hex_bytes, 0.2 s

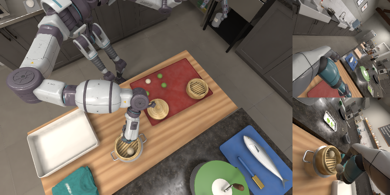R -117 795 115, -50 87 -5, 5 -2 -100, 14, tips 22 34 153, 23 82 154, 9 55 79. L 381 566 761, -28 32 -91, -94 -29 19, 119, tips 21 14 152, 30 -130 154, 6 -130 154. Base. Camera 996, 0 92 38, 100 0 0

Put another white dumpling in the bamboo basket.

7E398B8A385780188BFF6800800800800800800800800800800800800800800800000800800800800800800800800800800800800
